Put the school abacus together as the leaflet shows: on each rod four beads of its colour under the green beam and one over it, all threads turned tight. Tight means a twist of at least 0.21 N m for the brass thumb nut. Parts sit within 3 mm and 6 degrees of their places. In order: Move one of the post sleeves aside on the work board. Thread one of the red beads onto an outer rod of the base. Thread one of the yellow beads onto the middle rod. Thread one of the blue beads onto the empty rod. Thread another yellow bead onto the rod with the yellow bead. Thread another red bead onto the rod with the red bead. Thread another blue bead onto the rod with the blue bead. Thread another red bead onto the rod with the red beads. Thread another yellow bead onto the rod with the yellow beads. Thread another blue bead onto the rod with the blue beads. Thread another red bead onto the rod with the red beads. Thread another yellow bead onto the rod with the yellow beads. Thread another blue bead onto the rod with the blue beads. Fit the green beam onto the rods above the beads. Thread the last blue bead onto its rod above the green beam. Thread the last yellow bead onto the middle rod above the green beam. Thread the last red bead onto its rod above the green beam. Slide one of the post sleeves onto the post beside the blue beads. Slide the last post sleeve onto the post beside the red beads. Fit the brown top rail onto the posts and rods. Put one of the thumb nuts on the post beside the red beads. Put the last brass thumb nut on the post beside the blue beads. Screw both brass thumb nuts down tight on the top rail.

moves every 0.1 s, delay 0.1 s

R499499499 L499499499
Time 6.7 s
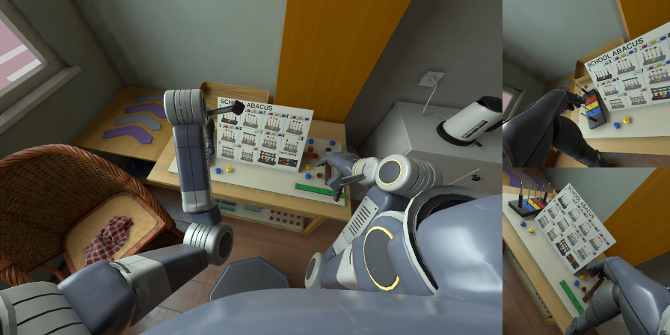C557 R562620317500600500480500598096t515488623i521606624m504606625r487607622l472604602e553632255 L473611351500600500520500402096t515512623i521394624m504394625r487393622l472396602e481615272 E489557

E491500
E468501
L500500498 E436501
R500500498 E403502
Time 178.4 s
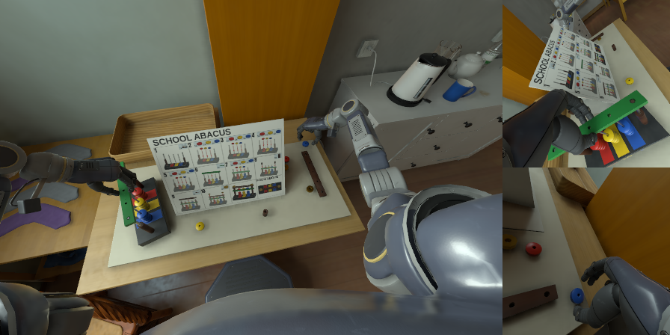C557 R569660391500600500417500557045t515516624i524577625m506578625r490540566l479539559e589605303 L411624311500600500412500452021t515474625i524438625m506438625r490457556l478459551e386593228 E489557

hold
hold
L501501499
L501503499499500499500
L501503498
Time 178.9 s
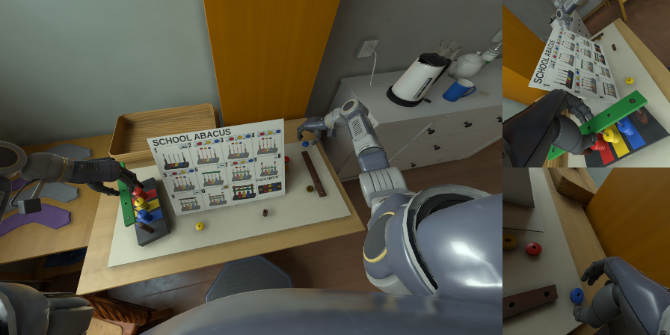C557 R569660391500600500417500557045t515516624i524577625m506578625r490540566l479539559e589605303 L411625311500600500412500452021t515473625i524438625m506438625r490457556l478459551e386593228 E489557

L501501497500500500500
L501500499
L502500501e498496503
L500499500
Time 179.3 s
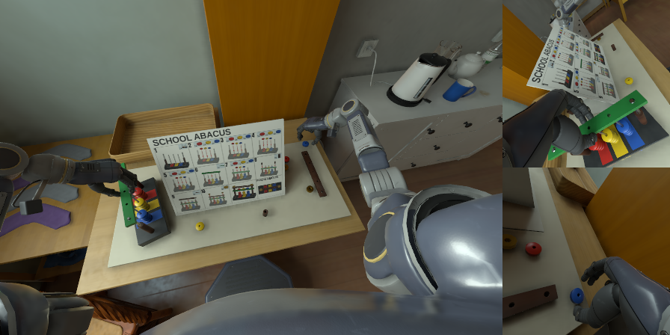C557 R569660391500600500417500557045t515516624i524577625m506578625r490540566l479539559e589605302 L411626311500600499412500452021t515474625i524438625m506438625r490457556l478459551e386593228 E489557

L498500498
L500500498
L503500499
L502500500
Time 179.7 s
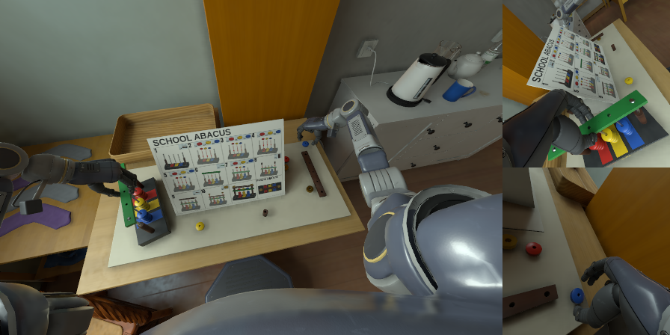C557 R569661391500600500418500557045t515516624i524577625m506578625r490540566l479539559e589605303 L410626311501600499412500452021t515473625i524438625m506438625r490457556l478459551e386593227 E489557

L499500501
hold
L501500499
L501501498
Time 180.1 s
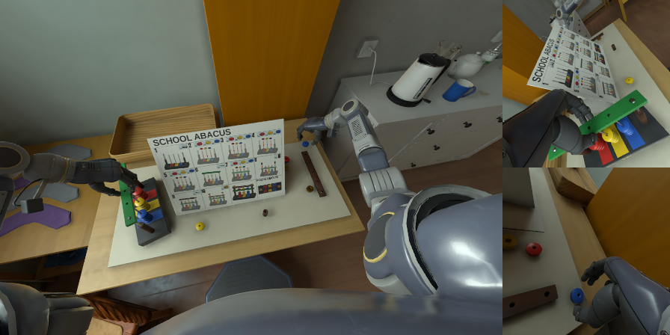C557 R569661391500600500417500557045t515516624i524577625m506578625r490540566l479539559e589605303 L411626311501600499412500452021t515473625i524438625m506438625r490457556l478459551e386593228 E489557

L501503498
hold
hold
hold
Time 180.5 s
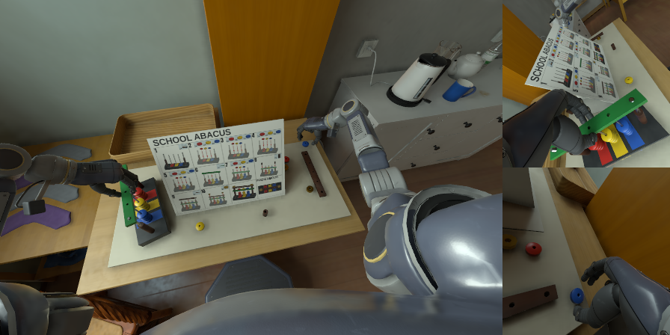C557 R569661391500600500417500557045t515516624i524577625m506578625r490540566l479539559e589605302 L411627311500600499412500452021t515473625i524438625m506438625r490457556l478459551e386593227 E489557

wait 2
L501500498
L501500497
L502500499
L502500501
L500499500
L498499498
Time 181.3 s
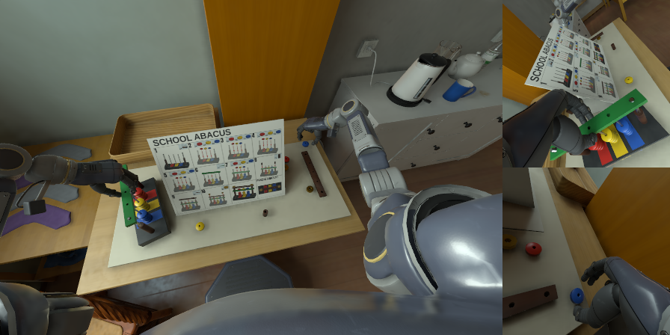C557 R569661391500600500417500557045t515516624i524577625m506578625r490540566l479539559e589605302 L411627311500600499412500452021t515474625i524438625m506438625r490457556l478459551e386593228 E489557

L501500498
L504500498
L502499500
L499499502
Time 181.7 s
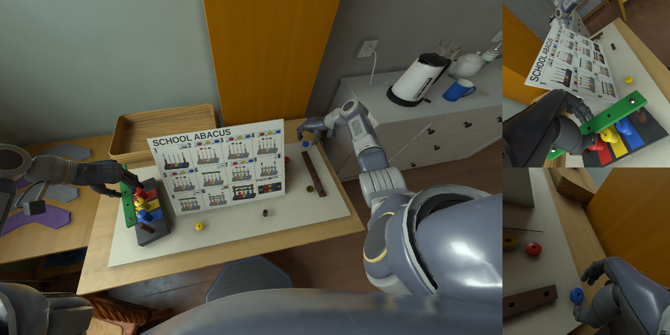C557 R569661391500600500417500557045t515516624i524577625m506578625r490540566l479539559e589605302 L411627311500600499412500452021t515474625i524438625m506438625r490457556l478459551e387594227 E489557

L500499499
L502499496
L502500498
L502500502
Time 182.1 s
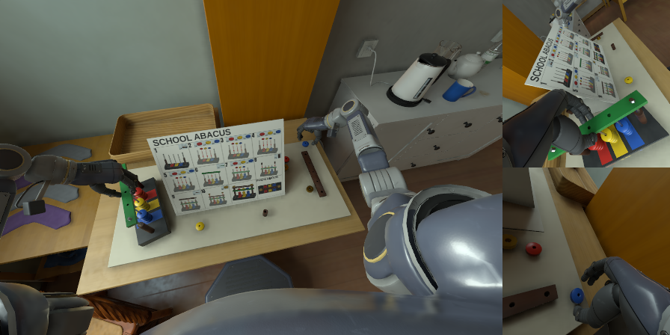C557 R569661391500600500417500557045t515516624i524577625m506578625r490540566l479539559e589605303 L411627311500600499412500452021t515473625i524438625m506438625r490457556l478459551e387594227 E489557

L502500501
L501499499
L501500499
L501501499
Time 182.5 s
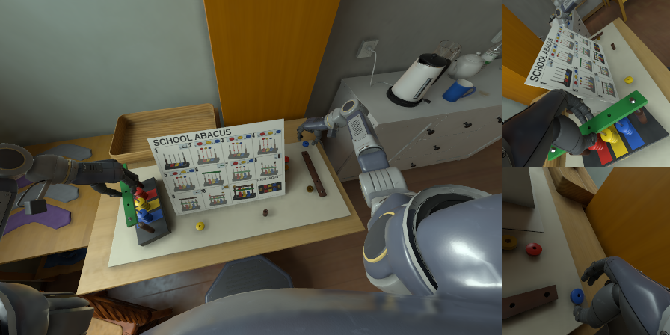C557 R569660391500600500417500557045t515516624i524577625m506578625r490540566l479539559e589605303 L411627311500600499412500452021t515474625i524438625m506438625r490457556l478459551e387594228 E489557

hold
hold
hold
L501510499
